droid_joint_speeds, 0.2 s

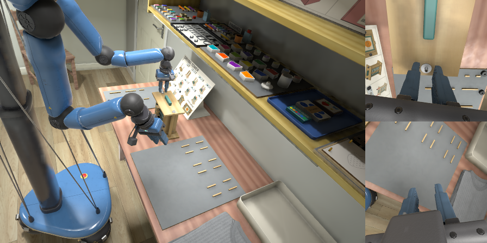R joints 36 -6 133 18 -99 -79, 420 -380 309, 53 0 -85, 65 -65 40, 31. L joints -14 28 77 0 -105 98, 585 93 223, 0 0 -100, -100 9 0, 24. Torso joints 840. Base. Camera 173 -966 954, 37 67 -64, 92 -35 17

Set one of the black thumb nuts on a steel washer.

[-0.01, 0.00, 0.00, 0.00, 0.00, 0.00, 0.67, 0.09, -0.07, 0.34, 0.00, -0.26, -0.31, 0.75, 0.000, 0.000, 0.000, 0.00]
